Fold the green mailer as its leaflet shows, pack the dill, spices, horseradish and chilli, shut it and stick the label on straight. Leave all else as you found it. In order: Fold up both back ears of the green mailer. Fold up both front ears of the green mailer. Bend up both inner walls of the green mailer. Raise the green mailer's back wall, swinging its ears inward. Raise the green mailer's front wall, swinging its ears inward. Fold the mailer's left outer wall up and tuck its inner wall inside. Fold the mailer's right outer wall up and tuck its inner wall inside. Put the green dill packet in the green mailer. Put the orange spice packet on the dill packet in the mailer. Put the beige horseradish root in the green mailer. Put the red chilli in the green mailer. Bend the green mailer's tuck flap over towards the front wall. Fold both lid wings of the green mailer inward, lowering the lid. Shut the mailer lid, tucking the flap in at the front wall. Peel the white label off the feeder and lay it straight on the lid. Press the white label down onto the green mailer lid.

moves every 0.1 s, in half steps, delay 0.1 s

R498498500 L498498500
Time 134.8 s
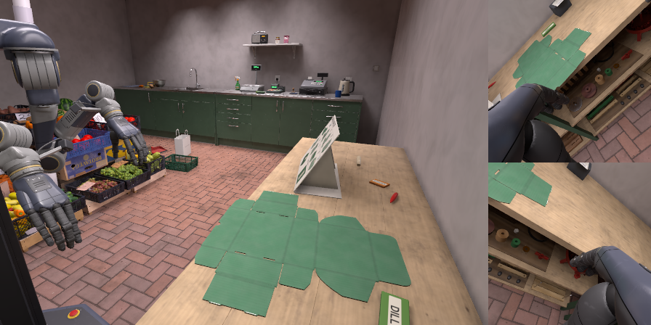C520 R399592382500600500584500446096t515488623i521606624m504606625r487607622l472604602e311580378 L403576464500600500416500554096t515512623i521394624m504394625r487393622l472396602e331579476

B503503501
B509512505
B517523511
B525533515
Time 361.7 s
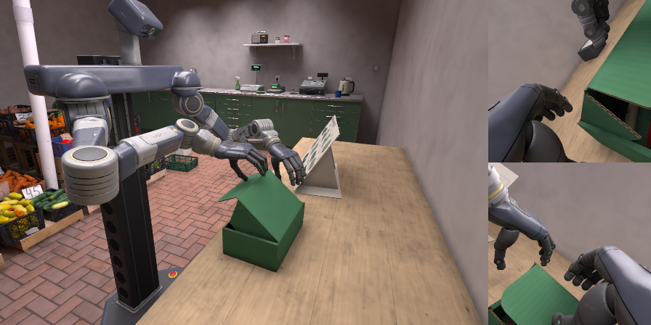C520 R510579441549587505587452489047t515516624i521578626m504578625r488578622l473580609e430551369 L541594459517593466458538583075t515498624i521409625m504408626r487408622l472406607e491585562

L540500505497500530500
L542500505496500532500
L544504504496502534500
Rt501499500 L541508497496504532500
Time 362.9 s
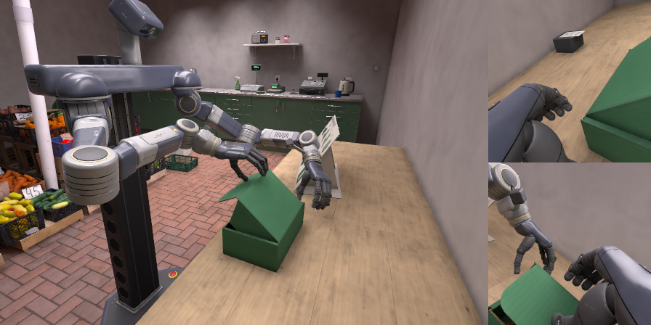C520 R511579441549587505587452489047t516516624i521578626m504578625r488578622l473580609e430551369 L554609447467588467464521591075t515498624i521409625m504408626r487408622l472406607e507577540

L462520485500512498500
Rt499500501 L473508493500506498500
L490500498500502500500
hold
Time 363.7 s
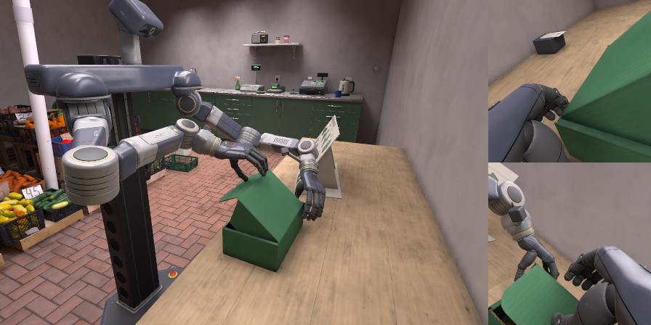C520 R511579441549587505587452489047t515515625i521578626m504578625r488578622l473580609e430551369 L548613444465589469471521593075t515498624i521409625m504408626r487408622l472406607e506579538

R514514490497500483500
R514520490498500489500t499501499 L496500501
R514524490
R514526492500500502500 L496498501
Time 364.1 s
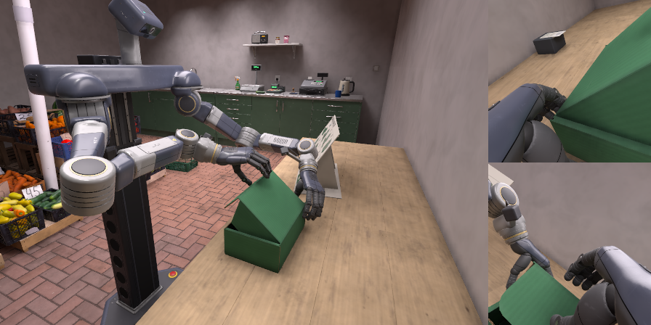C520 R514582439558581504581443490049t516514624i521578626m504578625r488578622l473580609e426558370 L548613444465589469471521593076t515498624i520407625m504408626r487408622l472406607e506579539

R511526494501500504500t498502500 Li501501501
R507526495501500504500e500502500
R500528498500500500500
R493528503t498503500 Li502503500
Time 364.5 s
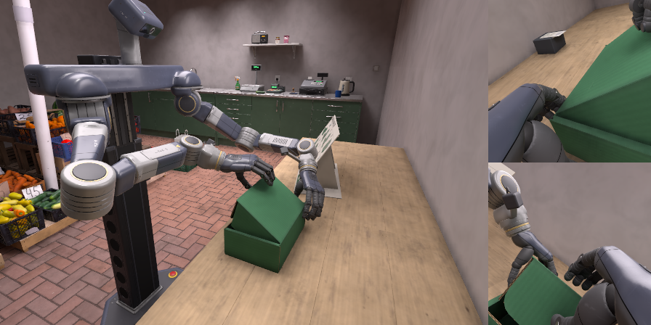C520 R516587438555583504583445490049t515514624i521578626m504578625r488578622l473580609e427558370 L548613444465589469471521593076t515498624i520407625m504408626r487408622l472406607e506579539

R489528504499500496500
R487528504499500494500
R485526505499500494500
R487524506e489520504 Li501503501
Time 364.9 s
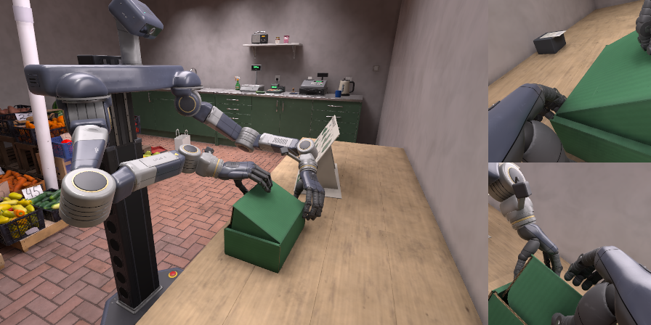C520 R514593439557582504582443490047t515516624i521578626m504578625r488578622l473580609e424564371 L548613444465589469471521593076t515498624i521407625m504408626r487408622l472406607e506579539

R491516505e496510501
Re498504500
Rm500499500 Li501503500
hold
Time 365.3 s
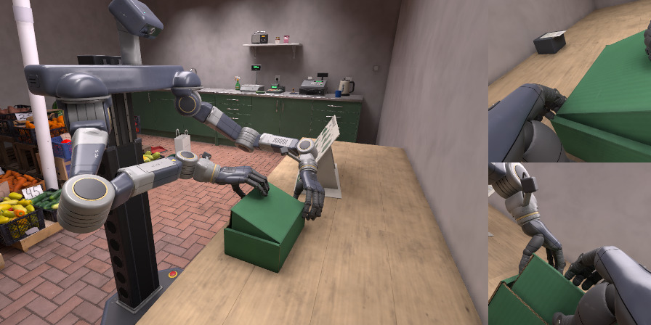C520 R513596440559581504581442490047t514517624i521579626m504579625r488578622l473580609e423567371 L548613444465589469471521593075t515498624i521408626m504408626r487408622l472406607e506579539

R498500500500500502500i500498500
R492498497501500514500t500500501
R489496496503502527500
R488504498505502531500t501499500i500497499e526452492
